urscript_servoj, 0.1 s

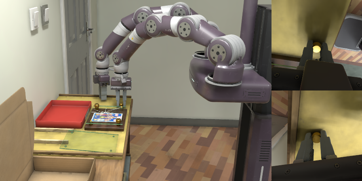R joints 7 57 28 54 0 41 -30, 556 -252 31, 0 0 -100, -39 92 0, 20. L joints -41 66 13 55 0 45 -48, 456 -156 37, -1 1 -100, -100 -2 1, 20. Torso joints 748. Base. Camera 338 1366 613, 3 -95 -32, -100 -4 1
servoj([0.1238, 0.9866, 0.4960, 0.9433, -0.0020, 0.7148, -0.5208]) # right
rq_move(202) # right
servoj([-0.7192, 1.1594, 0.2347, 0.9613, -0.0005, 0.7915, -0.8327]) # left
rq_move(201) # left
set_torso([0.748])
set_base([0.000, 0.000, 0.0000])

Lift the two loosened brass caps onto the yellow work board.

servoj([0.1241, 1.0034, 0.4887, 0.9318, -0.0002, 0.7231, -0.5046]) # right
rq_move(255) # right
servoj([-0.7190, 1.1749, 0.2392, 0.9537, -0.0048, 0.7764, -0.8555]) # left
rq_move(255) # left
set_base([0.000, 0.000, 0.0002])
